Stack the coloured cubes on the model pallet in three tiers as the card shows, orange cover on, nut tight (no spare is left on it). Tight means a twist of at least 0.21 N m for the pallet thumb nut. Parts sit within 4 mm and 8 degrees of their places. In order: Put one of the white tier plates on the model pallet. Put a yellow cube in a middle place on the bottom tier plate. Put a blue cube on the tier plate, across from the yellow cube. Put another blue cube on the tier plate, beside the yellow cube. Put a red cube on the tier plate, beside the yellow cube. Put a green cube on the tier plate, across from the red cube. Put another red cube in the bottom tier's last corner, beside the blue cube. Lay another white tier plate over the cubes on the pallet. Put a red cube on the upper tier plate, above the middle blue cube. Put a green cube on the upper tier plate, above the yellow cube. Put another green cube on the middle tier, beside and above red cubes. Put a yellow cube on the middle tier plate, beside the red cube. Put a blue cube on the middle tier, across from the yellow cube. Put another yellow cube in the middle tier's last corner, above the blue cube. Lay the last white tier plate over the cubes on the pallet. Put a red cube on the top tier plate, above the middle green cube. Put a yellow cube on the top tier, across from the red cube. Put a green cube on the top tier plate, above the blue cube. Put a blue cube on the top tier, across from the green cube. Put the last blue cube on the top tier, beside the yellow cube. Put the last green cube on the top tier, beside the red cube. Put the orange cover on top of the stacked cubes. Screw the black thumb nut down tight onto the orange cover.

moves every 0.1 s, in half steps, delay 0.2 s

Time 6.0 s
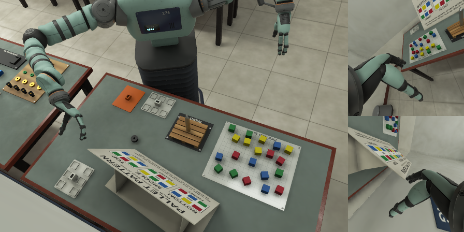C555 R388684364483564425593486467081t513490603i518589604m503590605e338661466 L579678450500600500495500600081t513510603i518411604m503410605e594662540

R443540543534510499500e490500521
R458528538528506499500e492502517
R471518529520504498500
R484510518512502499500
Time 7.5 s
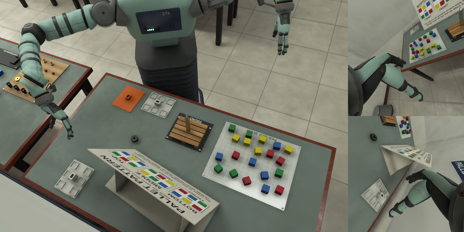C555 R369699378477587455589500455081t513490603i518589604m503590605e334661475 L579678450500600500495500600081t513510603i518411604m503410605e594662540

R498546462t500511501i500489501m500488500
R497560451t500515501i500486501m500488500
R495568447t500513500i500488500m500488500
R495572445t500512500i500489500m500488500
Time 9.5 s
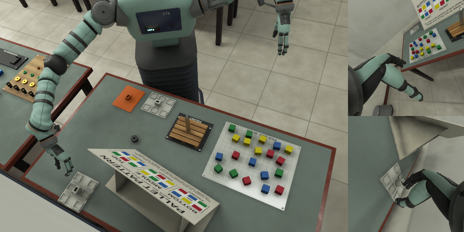C555 R361729353475587457587500450038t513514604i518564605m503565605e351685453 L579678450500600500495500600081t513510603i518411604m503410605e594662540

R459474510500508500500
R473482507500504500500
R487490505500502500500
hold
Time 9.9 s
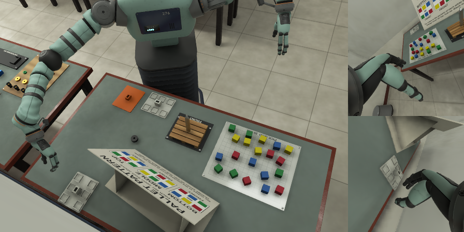C555 R351723355473587458584500445038t513514604i518564605m503565605e347681456 L579678450500600500495500600081t513510603i518411604m503410605e594662540

R500496502
hold
B500500501
B500500511
B500499529
B500499543
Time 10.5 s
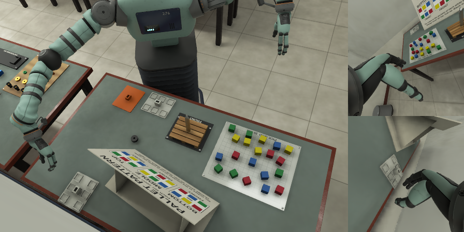C555 R350722355472587459583500445038t513514604i518564605m503565605e346681457 L579678450500600500495500600081t513510603i518411604m503410605e594662540

B500500549
B500500545
B500499532
hold
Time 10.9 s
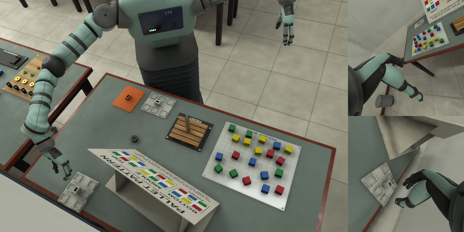C555 R371723343478587456589500455038t513514604i518564605m503565605e355681444 L587678465500600500484500599081t513510603i518411604m503410605e591662556

hold
hold
hold
hold
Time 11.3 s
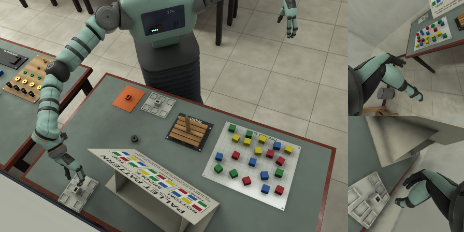C555 R381722338480587454592500460038t513514604i518564605m503565605e360681438 L590678472500600500478500598081t513510603i518411604m503410605e589662563

R488512503500502500500
R474530501500504500500
R470544499500506500500
R470552499498506500500
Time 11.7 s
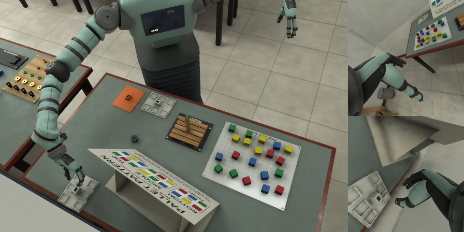C555 R380724339480587455591500460038t513514604i518564605m503565605e360681438 L590678472500600500478500598081t513510603i518411604m503410605e589662563

R480546500498504500500
R492530501
R498514504500502502500
hold
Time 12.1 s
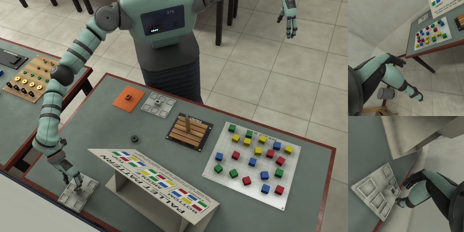C555 R374736338478587455590500456038t513514604i518564605m503565605e363687438 L590678472500600500478500598081t513510603i518411604m503410605e589662563

hold
hold
hold
hold
hold
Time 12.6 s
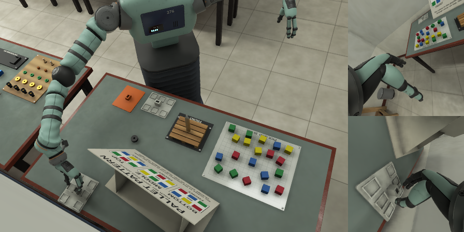C555 R374737338477586455590500455038t513514604i518564605m503565605e363688438 L590678472500600500478500598081t513510603i518411604m503410605e589662563

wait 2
R504500498
R507504495
R502508496
R500512500
R500518504
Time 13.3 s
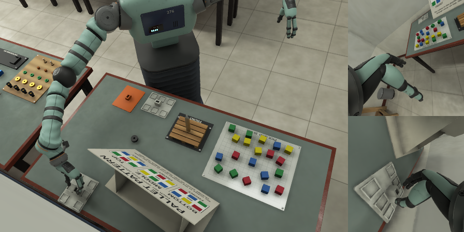C555 R374738337478587455590500455038t513514604i518564605m503565605e364688437 L590678472500600500478500598081t513510603i518411604m503410605e589662563

R500520504
R500516502
R500508502
R500502502
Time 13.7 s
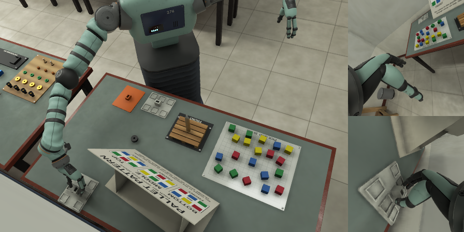C555 R374742337477586455590500455038t513514604i518564605m503565605e366690436 L590678472500600500478500598081t513510603i518411604m503410605e589662563

hold
hold
R500494502t500503500i500498500m500497500
Rt500509500i500492500m500491500
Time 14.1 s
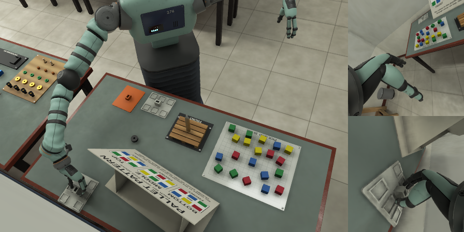C555 R374744337477586455590500455038t513514604i518564605m503565605e367691436 L590678472500600500478500598081t513510603i518411604m503410605e589662563

Rt500512500i500488500m500488500
Rt500511500i500488500m500489500
R500498502t500505499i500497499m500498499
Rt502517494i499489496m500494497
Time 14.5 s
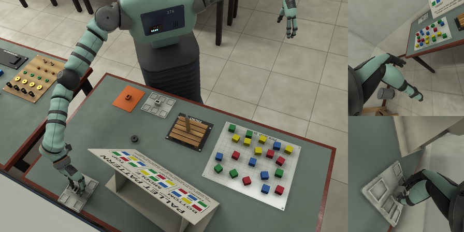C555 R375744337477586455590500455020t513523604i518556605m503555606e367691436 L590678472500600500478500598081t513510603i518411604m503410605e589662563

Rt504532485i499481491m500489495
R500496502t505538478i499474487m501485493
R500492502
R500488504t505537478i499473487m501485493
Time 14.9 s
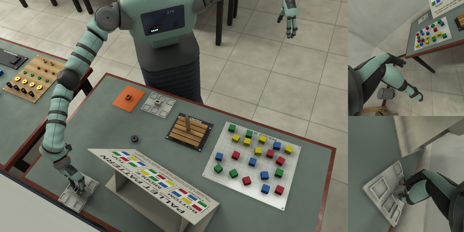C555 R374744337477586455590500455013t513527603i517553605m503553605e367691436 L590678472500600500478500598081t513510603i518411604m503410605e589662563

R499476506500502500500t505536479i499474487
R501462508500504500500t504534481i499476488m499486494
R508452519500506500500t504531483i498479490m499487494
R517452532500510498500t503528486i499481492m499489495
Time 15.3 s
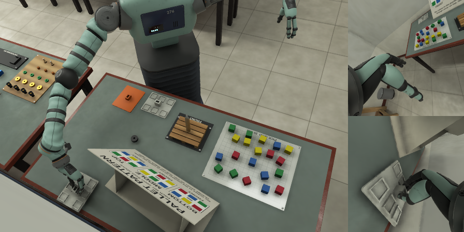C555 R375741337477586455589500454013t513527604i518552605m505553605e365690437 L590678472500600500478500598081t513510603i518411604m503410605e589662563

R522460542500512498500t503526488i498483493m500490496e450462533
R523468547500512500500t502525489i496484493
R523474549500510500500t502523491i499484494m501491497
R525478551500510498500t502522491i501485494m501492497
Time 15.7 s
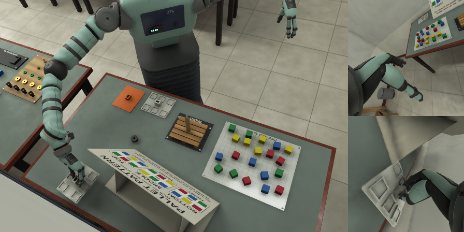C555 R378732344473586457585500447013t513527604i517552605m503552605e355683443 L590678472500600500478500598081t513510603i518411604m503410605e589662563

R525480551502512498500
R523480551502512498500
R523480553500512498500t501522491
R525480555500512500500t501523490
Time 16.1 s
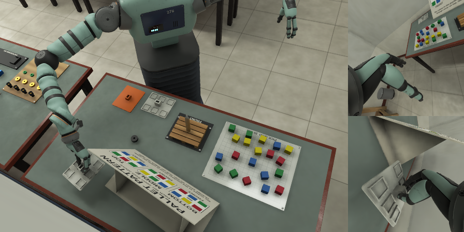C555 R383727355470586460580500440013t513526604i518552605m503552605e347675450 L590678472500600500478500598081t513510603i518411604m503410605e589662563

R525482555502512500500
R523482551500510500500i499485494
R518486538500508500500t502524490i499484494m500491496
R511490527502506500500
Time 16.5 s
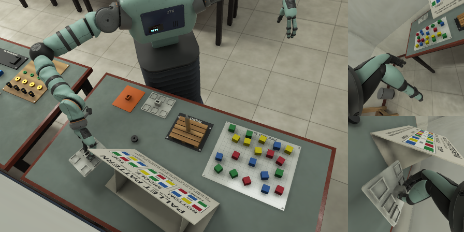C555 R389724367466586463574500433013t513527604i518552605m503553605e343670455 L590678472500600500478500598081t513510603i518411604m503410605e589662563

R505492515
hold
hold
hold
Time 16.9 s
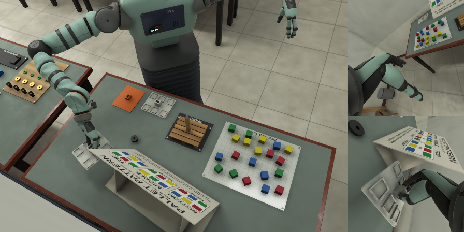C555 R391722372465587464572500430013t513527604i519552605m503552605e342668457 L590678472500600500478500598081t513510603i518411604m503410605e589662563

Rt502523491i498485494 B500505494
B500515483
B501525470
B502534459
B502543449
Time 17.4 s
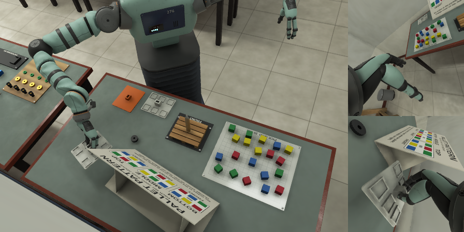C555 R389723374465587466570500428013t513526604i517552605m503552605e343668461 L590678469501600500481500598081t513510603i518411604m503410605e593662561

B503550440
B504555433
B505559429
B505561426
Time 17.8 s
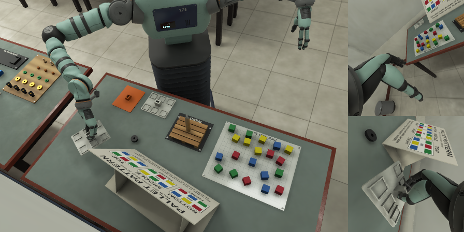C555 R386722390459587471558500419013t513526604i517552605m503552605e353668482 L599678453500600500496500600081t513510603i518411604m503410605e615662542

B505561426
B504560428
Rt501523491m501492497 B504557432
B504552438
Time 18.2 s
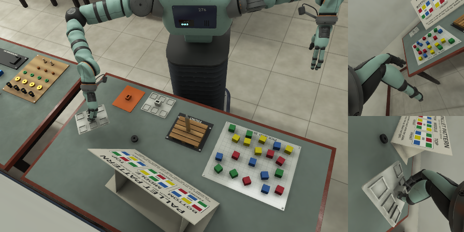C555 R384722413454587481538500408013t513526604i517552605m503552605e372668510 L606678426500600500519500598081t513510603i518411604m503410605e641662509

B503544446
B502536456
B501528467
B500518479
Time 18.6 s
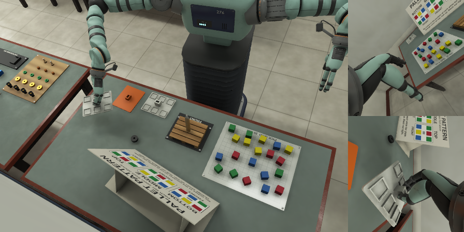C555 R387722432451587491520501402013t513526604i517552605m503552605e394668530 L608679402500600500537500593081t513510603i518411604m503410605e657662478

Rt501522491i500486494 B500507491
hold
R496500504
Rt501523490
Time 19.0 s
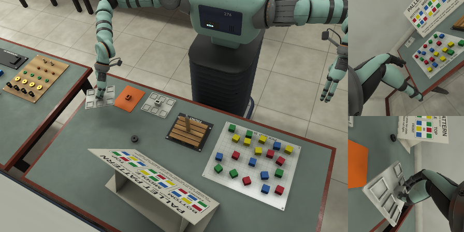C555 R389722439450587494513501401013t513526604i517552605m503553605e403668537 L607679393500600500544500590081t513510603i518411604m503410605e662662465

hold
Rt502524490i499485494m500491496
hold
Ri500484494
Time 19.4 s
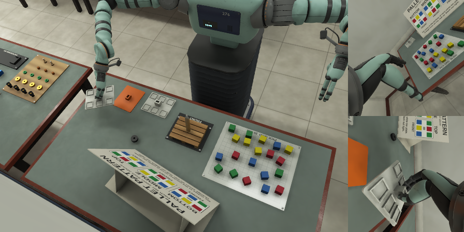C555 R387722440451587494513500401013t512527604i518552605m503553605e402668537 L606678394500600500544500590081t513510603i518411604m503410605e662662466

hold
hold
hold
L500500502
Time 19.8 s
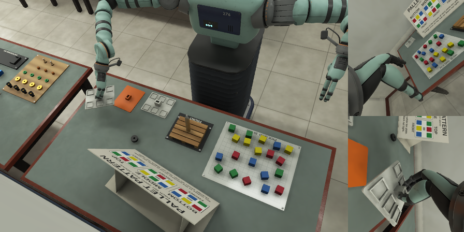C555 R388722439450587494513500401013t512526604i518552605m503553605e402668537 L606678394500600500544500590081t513510603i518411604m503410605e662662466

Ri498486494 L496504500502500502500
L490510495502500504500e497514486
L481516492501500506500e496528478
L473522489503500508500e493532469
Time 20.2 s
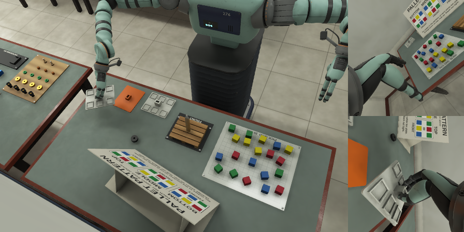C555 R388722439450587494513500401013t512526604i519552605m503553605e402668537 L605679394499600501544500590081t513510603i518411604m503410605e662662465

L465528488505500511500e491530467
Re500502500 L455532487507502511500e486532458
L443534484507504511500e481538448
L431532483505504511500e478538443
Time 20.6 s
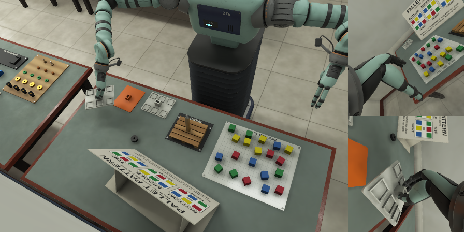C555 R388722439450587494513500401013t512527604i518552605m503553605e402668537 L599685391494600503544500590081t513510603i518411604m503410605e660668459

L423532486505506511500e468534436
L417526490505508509500e464524434
L412524493503508506500e459522430
L408518495502510504500e457514429
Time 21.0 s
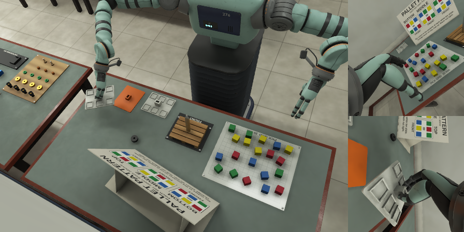C555 R388722439450587494513500401013t512527604i518552605m503553605e402668537 L584693387487599509547498588081t513510603i518411604m503410605e655675447

L408514497500510502500e451504429
L411510501498510500500e451496433
L419506506496510498500e450488439
L427502507492508495500e453480445
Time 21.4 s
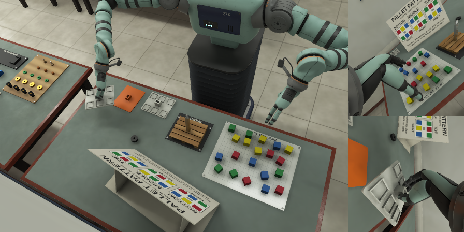C555 R388722439450587494513501401013t512527604i518552605m503553605e402668537 L563698386486598513553497585081t513510603i518411604m503410605e646677431

L437498506493506493500e453474449
L447498507493506493500e458472458
L457496504491504493500e463468466
L468496503490504495500e470468475
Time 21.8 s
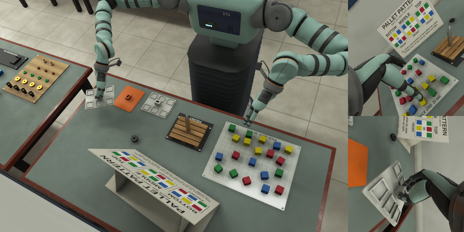C555 R388722440450587494513501401013t512527604i518552605m503553605e402668537 L547700386492599510558497581081t513510603i518411604m503410605e635672418

L476496504490502495500e474472479
L482494502492500495500e480474484
L488494501494502497500e481482488
L494494501496502498500e489488493
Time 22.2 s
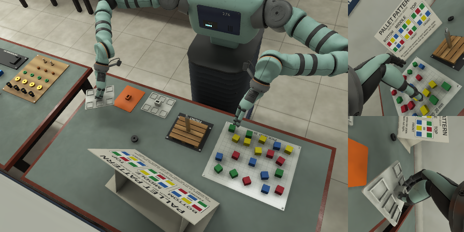C555 R388722440450587494513501401013t512527604i518552605m503553605e402668537 L539700386498600503560499580081t513510603i518411604m503410605e628665412

L498496500e492494495
hold
hold
hold
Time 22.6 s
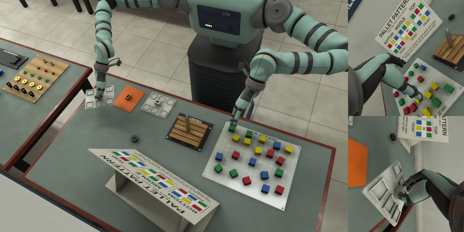C555 R388722439450587494513500401013t512527604i518552605m503553605e402668537 L537699386500600500560500580081t513510603i518411604m503410605e626661410

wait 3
L504496502
L504494504
Rt504524490i499485494m501490495
hold
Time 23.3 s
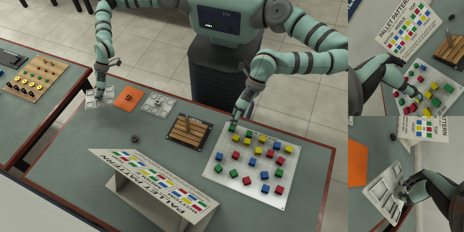C555 R388722439451587494513500401013t512527604i518552605m503553605e402668537 L537699386500600500560500580081t513510603i518411604m503410605e626661410

hold
R519492494500504500500 L506506484502502502500t500497501i500503501m500504500
R540488484500506500500t502526489i499484494 L509514467504504504500t500491501i500509501m500509500
R559484472500508500500 L515522451503508506500t500488501i500511501m500512500
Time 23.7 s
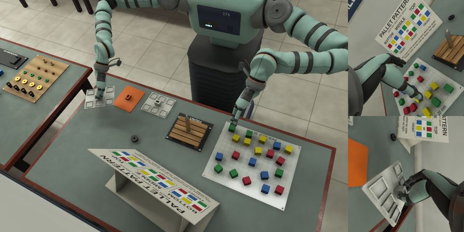C555 R388722439451587494512500401013t514526604i517552605m504552605e402668537 L537699386500600500561500579081t513510603i518411604m503411605e626661410

R572482465500512500500 L518528438505510509500t500488500i500512500m500512500
R578480464500514500500 L519530432507512509500t500489500i500510500m500512500
R580480462500514500500 L519530432505512509500t500489500i500511500m500512500
R582480462500514502500 L516528437505510507500t500494500i500502500m500502500
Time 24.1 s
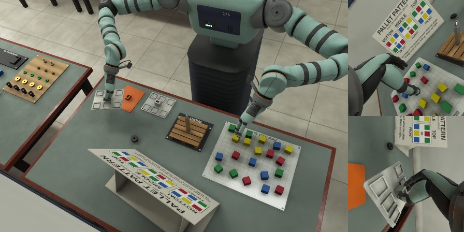C555 R402719433450587498504500400013t514527604i516553605m503552604e402674529 L540705374495600505566499575061t513497605i518424605m504424605e628665412

R582480462500514502500 L513524447505508507500t501480498i500511499m500505499
R584480462500514500500t501524489 L510516461501506506500t500497500i500503500m500504500
R586480462500514500500 L508510477500504504500i500502500m500502500
R588478461500514500500 L505502490t499505500i500499500m500502500
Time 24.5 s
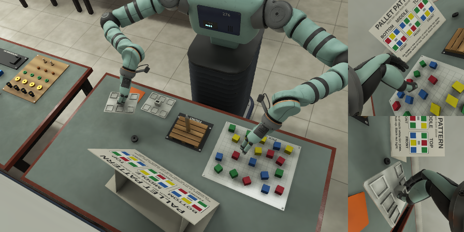C555 R420716424450587504493500400013t514527604i516553605m503552605e404681512 L543711360490599511572499570037t513483604i518434605m504432605e627671411

R589478459500516500500 Li500501500
R589478459500516500500 Li500501500
R590478461500514500500t500525489i501482493
R590478461498514500500
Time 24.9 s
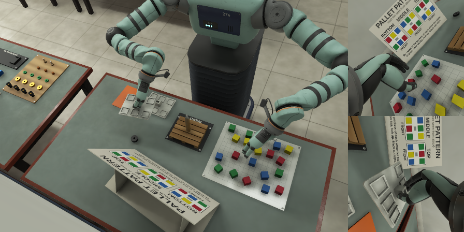C555 R440712414451587510481501402013t514527604i516553605m503552605e413685490 L544713358490599511572500569039t512486604i518435605m504435605e626673411

R590478461498516500500e571472415
R590480463500516500500e571442419
R590480463500514500500e574420427
R588480465498514500500e583430438
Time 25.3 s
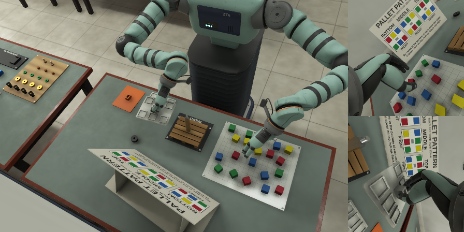C555 R460708405452587516470501405013t513527604i516553605m503552605e428681469 L544713358490599511572500569039t512486604i518435605m504435605e626672411

R585480470498514500500e588442449
R574488481498512498500t500524489i501483493m500491496e576460463
R559494492498508498500
R542504502498506498500
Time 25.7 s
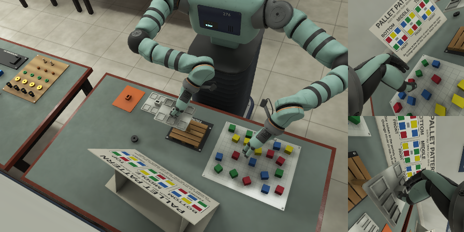C555 R480705397453586521459500409013t513527604i516553605m503552605e447664455 L544713358489599511572500569039t512486604i518435605m504435605e626672411

R525510509
R511506509
Rt504526489i498485494m501489496
hold
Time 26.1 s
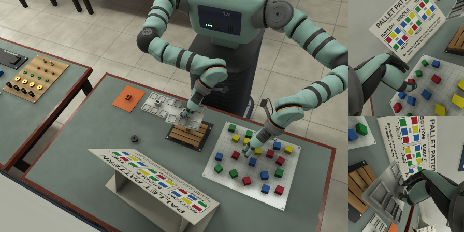C555 R488706397455586522456500410013t510526604i519551605m503553605e456661451 L544713358490599511572500569039t512486604i518435605m504435605e626672411

hold
hold
R500496504
R497496506t505525489i498486494 L498496504
R497496506500502500500
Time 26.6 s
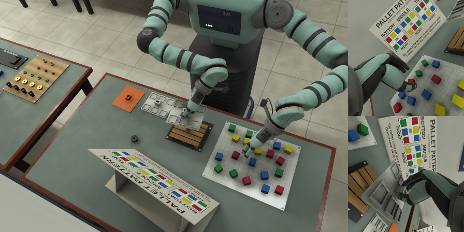C555 R488707397455587522456500410013t511526604i519551605m504553605e456661451 L544713358489599511572500569039t512486604i518435605m504435605e626672411

L498496504
hold
hold
R501500506495504506500e510490497
